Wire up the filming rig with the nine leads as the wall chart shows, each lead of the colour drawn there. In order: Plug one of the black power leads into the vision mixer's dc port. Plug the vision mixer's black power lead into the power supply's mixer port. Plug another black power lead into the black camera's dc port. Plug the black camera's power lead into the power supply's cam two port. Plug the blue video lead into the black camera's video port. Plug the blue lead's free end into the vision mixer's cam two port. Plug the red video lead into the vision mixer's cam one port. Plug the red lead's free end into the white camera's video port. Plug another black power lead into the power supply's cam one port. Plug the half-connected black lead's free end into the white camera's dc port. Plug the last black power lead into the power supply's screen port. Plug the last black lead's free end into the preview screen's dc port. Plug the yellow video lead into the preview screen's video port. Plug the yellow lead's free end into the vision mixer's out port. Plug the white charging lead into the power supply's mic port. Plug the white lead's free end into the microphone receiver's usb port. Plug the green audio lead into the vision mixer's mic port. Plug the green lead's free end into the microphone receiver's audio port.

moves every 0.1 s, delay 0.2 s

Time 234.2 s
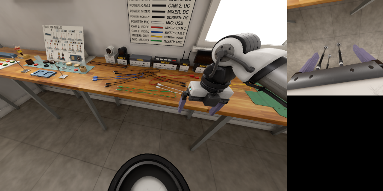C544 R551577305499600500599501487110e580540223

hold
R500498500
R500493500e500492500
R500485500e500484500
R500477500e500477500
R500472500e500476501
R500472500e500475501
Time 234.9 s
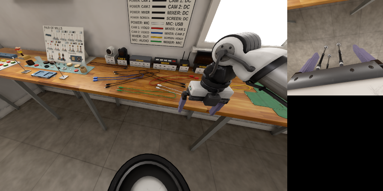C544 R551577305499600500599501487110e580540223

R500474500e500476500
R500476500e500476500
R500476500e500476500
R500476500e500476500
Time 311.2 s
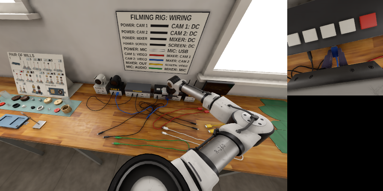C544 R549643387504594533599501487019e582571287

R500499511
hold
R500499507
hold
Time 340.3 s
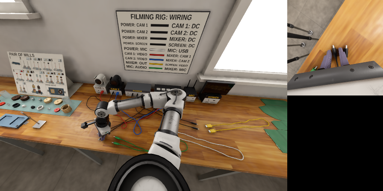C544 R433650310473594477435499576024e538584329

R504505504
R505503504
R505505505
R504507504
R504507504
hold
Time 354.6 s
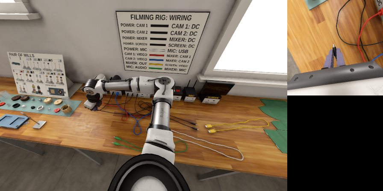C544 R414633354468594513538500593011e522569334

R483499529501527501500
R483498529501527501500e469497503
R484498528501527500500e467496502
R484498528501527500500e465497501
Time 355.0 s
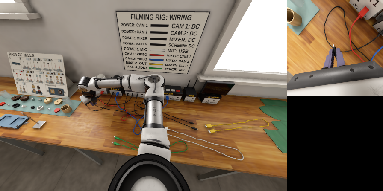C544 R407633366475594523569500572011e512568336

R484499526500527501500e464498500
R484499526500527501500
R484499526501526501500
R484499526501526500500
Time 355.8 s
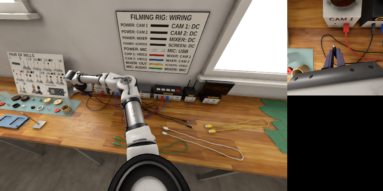C544 R395633387498594534600500506011e482569334

R496522523500508500500
R499519516
R500512508
hold
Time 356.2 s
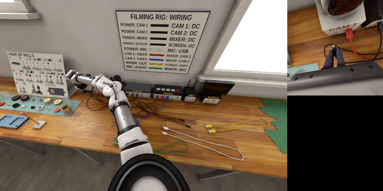C544 R393640397505594533599499487011e467574330

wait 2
R500500500
R501501501
R503503503
R505504506
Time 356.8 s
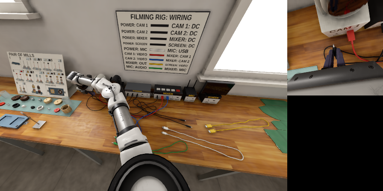C544 R393642398505594534599499488011e465576329

R504504505
hold
R500500500
hold
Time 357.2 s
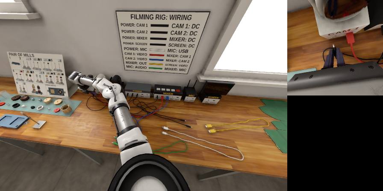C544 R394644400505594534599500488011e466577329

hold
R506501504500501501500
R511502507
R511502510
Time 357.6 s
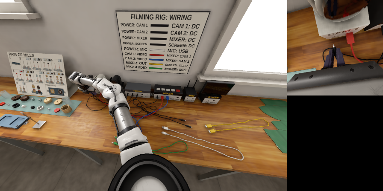C544 R394644400505594534599500488011e466577330

R505501510
R502500508
hold
hold
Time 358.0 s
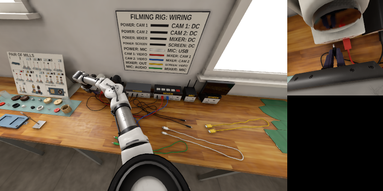C544 R398644404504594534599500487011e468578330

hold
R499500503
R499501507
R499501508
R501501509
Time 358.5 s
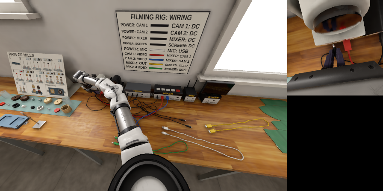C544 R398644404504594534599500487011e467578330

R501500511
R501500512
R501500511
hold
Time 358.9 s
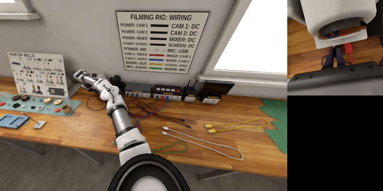C544 R398645407505595532599500487011e462579328

R500500506502500501500
hold
hold
R500500502
R500500499
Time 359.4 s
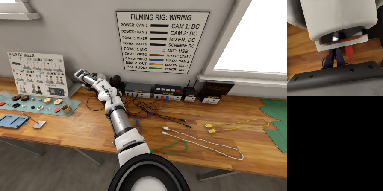C544 R398645408505595532599500487011e461580328

R499500498
hold
hold
R500500498500500500512
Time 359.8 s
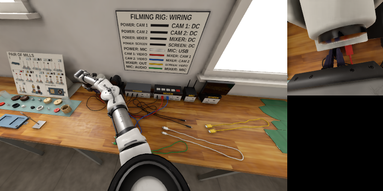C544 R398644407504594534599501487011e464579328

hold
hold
hold
hold
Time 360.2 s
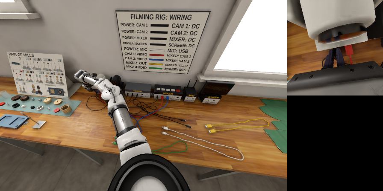C544 R398644407504594534599501487011e464579329

hold
hold
hold
R499488496
R501477492
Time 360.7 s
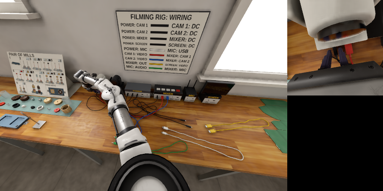C544 R398644407504594534599501487023e464579329

R510469490500503500500e520477509
R523473489500506499500e530476511
R538483487500511499500e545478512
R550495483500514500500
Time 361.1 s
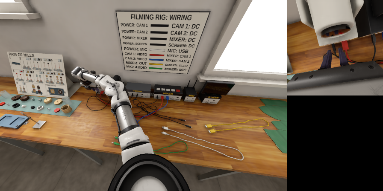C544 R400636404505594534599501484023e469575331

R557501481499516500500
R557501481499516500500e555491506
R557501481499516499500e551491502
R558502480499517499500e549490499
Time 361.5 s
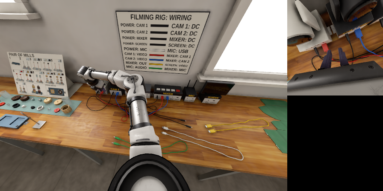C544 R419633397511594533594501467023e489568335

R558501480499517500500e550491496
R557501480500517500500e547492494
R557501480500516500500e548493491
R557501480499516499500e545493489
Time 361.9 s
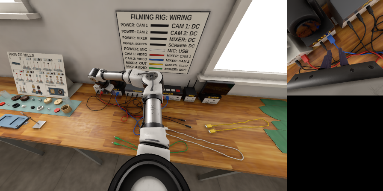C544 R441632389517594529584501446023e510564335

R557501480499516499500e544494487
R556501479499517499500e544494484
R556501479500517500500e543495482
R557501480500516500500e542493479
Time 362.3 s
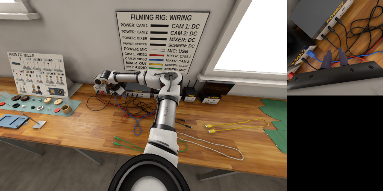C544 R464633381524594525571501430023e528561331

R557501480499516500500
R556501480499516500500
R555500479499517500500e537496474
R555500479500516499500e536494471
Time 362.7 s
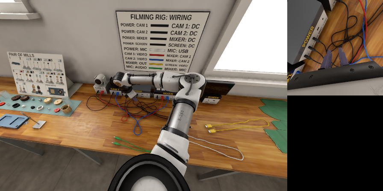C544 R486633373528594519553501415023e546558323

R555500479500516499500e535495469
R555501480500516500500e534497467
R555500480499516500500e531495466
R555500479499516500500e529495464
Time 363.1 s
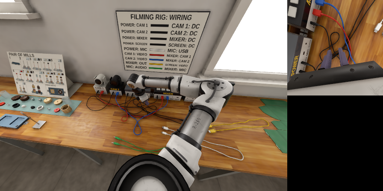C544 R508633365532594512533501406023e561557311

R555500479499516499500e527496463
R555500479500516499500e525497462
R554500479500516500500e522497462
R554500479500516500500e520497461
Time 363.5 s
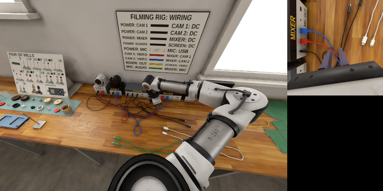C544 R530633356534594504512500401023e573555296

R554500480500516500500e517499463
R554500480500516500500e514497464
R553500480499516500500
R549501481499514500500
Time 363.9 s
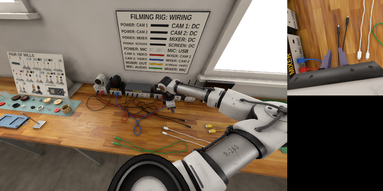C544 R552632348534594497489500401023e581554281

R535506486500510499500
R520510492500506499500
R508508497
R503503500500501500500
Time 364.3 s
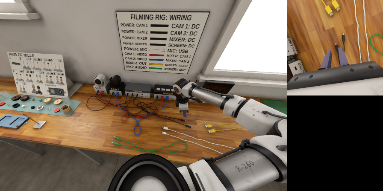C544 R569634341533594491472500404023e586555268

hold
hold
R498510500500499500500
R497520500500498500500e500508506
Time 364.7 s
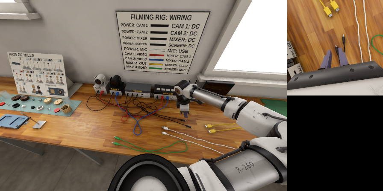C544 R570636341533594490471500404023e586556268

R496528500500498500500e501511506
R496527500500498500500
R497523500
R499519500500499500500
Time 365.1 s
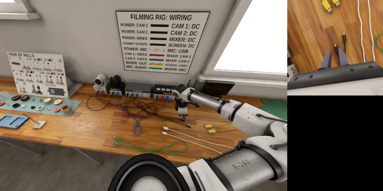C544 R569644341533594491473500404023e586559269

R500516500
R500514500
R500508500
R500504500500500500503
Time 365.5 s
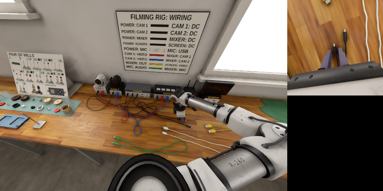C544 R568651341533594491474500403023e587564271

hold
hold
hold
hold
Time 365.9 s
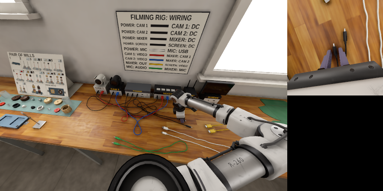C544 R568652341533594491474500403024e587565271

hold
R501504501500500500476
hold
hold
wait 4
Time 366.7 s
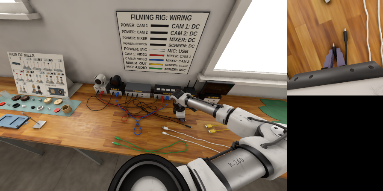C544 R568652341534594491474500403011e587565271

hold
R500498500
R500487500
R500475500e498482496
R499467500500499500500
R494467503500495500500
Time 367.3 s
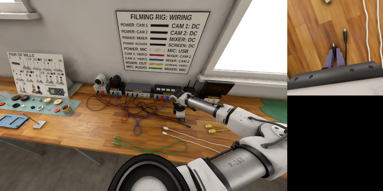C544 R568650341533594491474500403010e587564270

R485470509500489500500
R476478514499482500500
R469488518499477500500e494492515
R467496520499474500500e493496519
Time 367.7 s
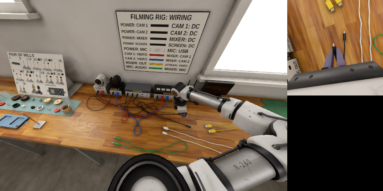C544 R566637342534594494481500402010e586556269

R466499521500473500500e493498519
R465501521500473501500e493502519
R464501521500473501500e493501518
R465501520500473501500
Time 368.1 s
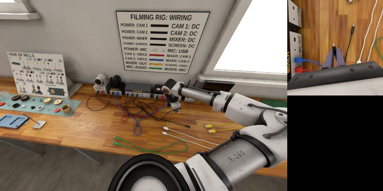C544 R553634350535594505515499401010e583554276

R465500520500473500500
R464500520500473500500
R464500520500474500500e490502520
R464501520500474500500e490501519
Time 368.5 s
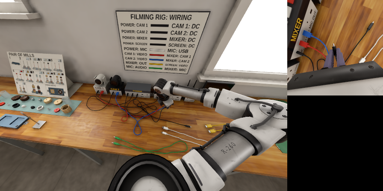C544 R539634358530594517550500414010e580555284

R464500520500473500500e490501518
R463500520500473501500e490505518
R464500520500473501500e490504517
R464501519500474501500
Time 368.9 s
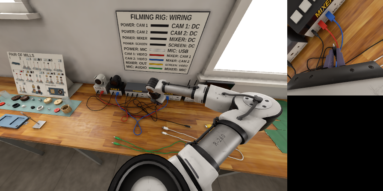C544 R525634366522594527578499438011e576556292

R464501519500473500500
R468506521500477500500
R477515524500482500500
R487523522500489500500e489514517
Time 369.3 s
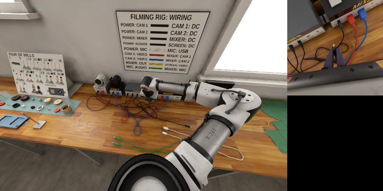C544 R510634374510594533596500470011e572558299

R496523518
R500516511
hold
R500502501
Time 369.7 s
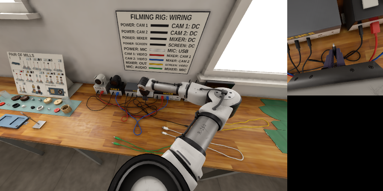C544 R504642383505594534599499488011e567564306

R500500500
hold
R501500501
R504498505500500501500
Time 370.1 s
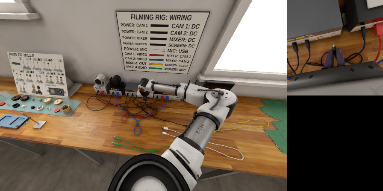C544 R504644384505594535599500488011e567565307

R506498510500501502500
R505498513
R503499513
R501499512
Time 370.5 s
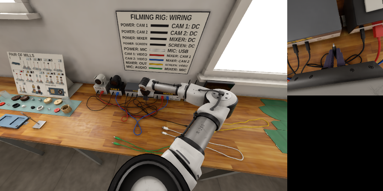C544 R505643386504594534599501487011e567566307

R501500510
R501500509
R501500509
R501500511
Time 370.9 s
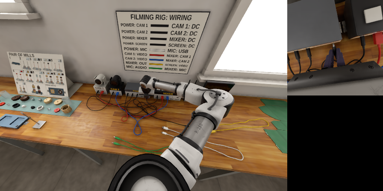C544 R506643391503594534599501487011e566567308

R501500512e495500505
Re497499503
R501500509
hold
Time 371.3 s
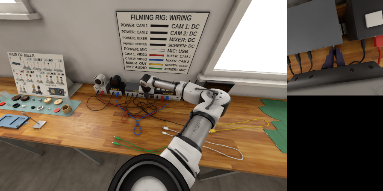C544 R506643393504594533599501487011e565568310

hold
R500500502
R500500499
R500500498
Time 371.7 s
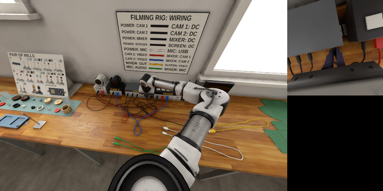C544 R506643394504594533599501487011e564568310

hold
hold
R500500499499500500512
hold
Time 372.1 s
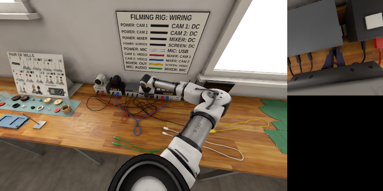C544 R506643393504594535599501487011e565568309

hold
hold
hold
R500500499
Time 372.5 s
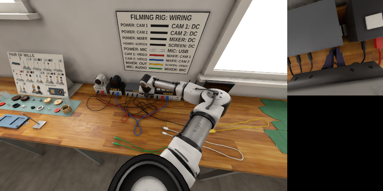C544 R506643393503594534599501487015e565568309

hold
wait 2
R499488496
R500477492500501500500e504485493
R509470485500507500500e508479487
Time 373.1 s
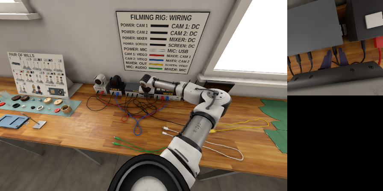C544 R506643393504594534599501487023e565568309

R519473480500514500500e511478482
R532483472500524500500e515482477
R542494465500531499500e518486473
R548500461500534499500e519489470
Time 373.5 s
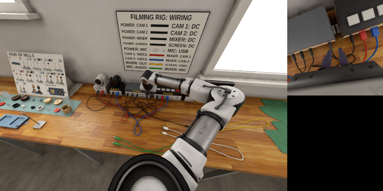C544 R511632386508594533597501474023e568560305

R548501460500535499500e518491470
R547501460500536500500e517491469
R547500460500536500500e515492469
R547500459500535500500e514494468
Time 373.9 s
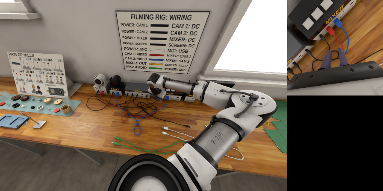C544 R529631371523594526574501433023e575556293

R546500459500535500500e513494467
R546500459499535499500e512494467
R546500458499535499500e511495466
R545500458500535500500e509495465
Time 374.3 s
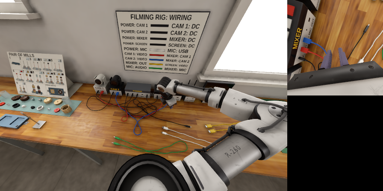C544 R548631355532594513534501406023e581553280

R544500459500535500500
R543500460500534500500
R539502463499531500500
R527508474499522500500
